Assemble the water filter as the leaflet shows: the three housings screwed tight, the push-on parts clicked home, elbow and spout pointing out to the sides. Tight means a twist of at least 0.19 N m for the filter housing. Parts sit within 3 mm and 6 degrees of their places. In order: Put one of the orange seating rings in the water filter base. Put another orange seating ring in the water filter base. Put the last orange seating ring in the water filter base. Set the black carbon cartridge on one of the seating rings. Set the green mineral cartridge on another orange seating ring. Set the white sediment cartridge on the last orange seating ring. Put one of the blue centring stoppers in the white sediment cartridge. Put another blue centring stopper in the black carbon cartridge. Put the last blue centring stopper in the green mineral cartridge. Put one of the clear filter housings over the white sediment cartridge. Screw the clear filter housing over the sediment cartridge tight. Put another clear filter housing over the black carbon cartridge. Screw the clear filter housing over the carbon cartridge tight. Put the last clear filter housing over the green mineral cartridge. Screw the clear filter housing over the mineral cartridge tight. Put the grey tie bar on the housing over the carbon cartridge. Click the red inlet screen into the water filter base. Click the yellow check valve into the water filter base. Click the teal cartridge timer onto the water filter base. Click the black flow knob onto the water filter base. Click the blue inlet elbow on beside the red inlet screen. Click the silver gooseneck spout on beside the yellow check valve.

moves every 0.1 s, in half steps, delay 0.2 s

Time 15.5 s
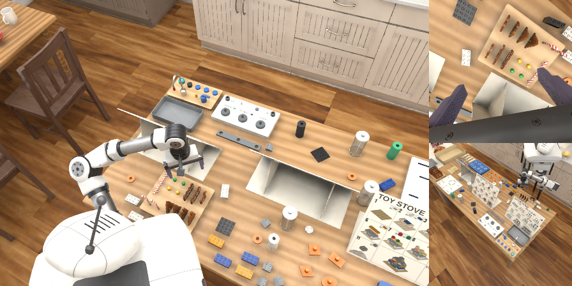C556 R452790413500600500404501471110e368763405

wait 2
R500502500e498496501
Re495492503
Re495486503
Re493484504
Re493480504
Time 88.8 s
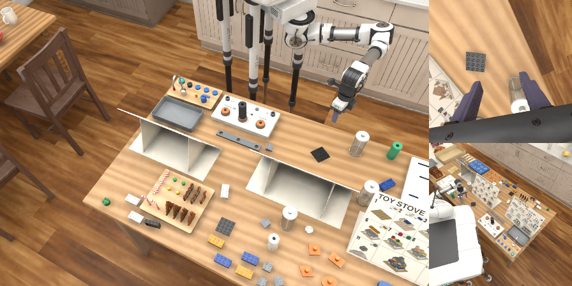C556 R613809482499600500567500575058e661764557

R605510463498462499500
R605512463499462498500
R604516461501462498500
R604520461500464500500
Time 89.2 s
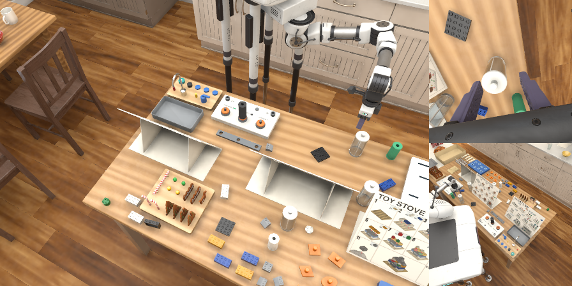C556 R635811475499600500544501590058e662765560

R603524462498464499500
R601530464498462499500
R594540466499462498500
R581550468499466498500
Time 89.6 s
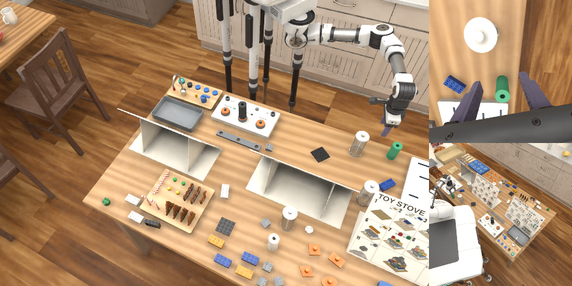C556 R660816467498600500515500599058e661768556

R553556478499476498500
R522552490500486500500
R503532497
hold
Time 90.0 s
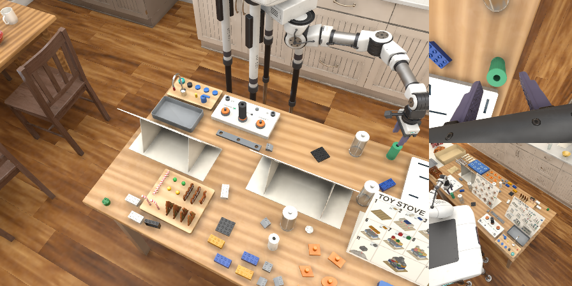C556 R672827462499600500496500600058e660773552

hold
hold
hold
hold
R509512492
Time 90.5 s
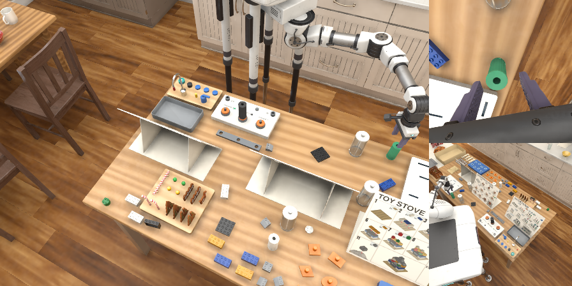C556 R672828462499600500496500600058e660774552

R515528486
R514544488
R509550492501500498500
R503550497
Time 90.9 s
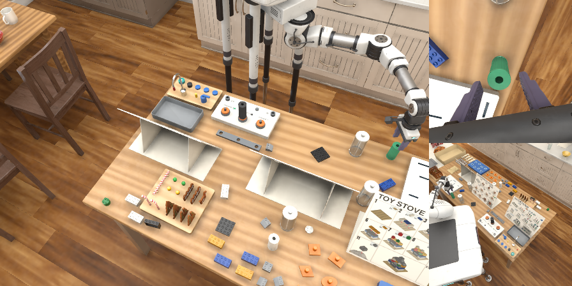C556 R673832461499600500496500600058e659775550

R501546498
R500540500
R500528500
R500514500
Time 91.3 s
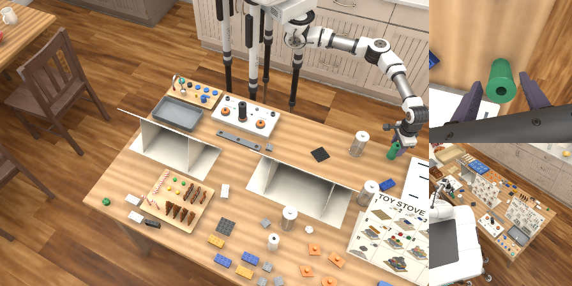C556 R674842460499600500496500600058e659780549

hold
hold
R499500502500500500460
R499500502500500500460
R500500500500500500460
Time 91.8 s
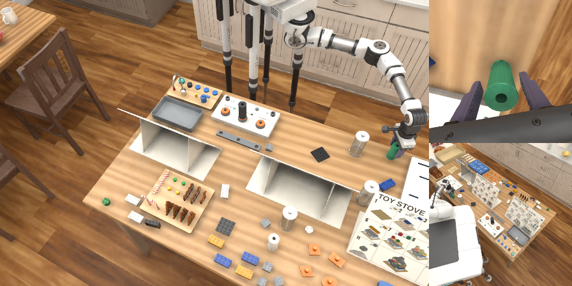C556 R674845460500600500496500600058e659782549

R500500500500500500460
R500500500500500500461
R500500500
hold
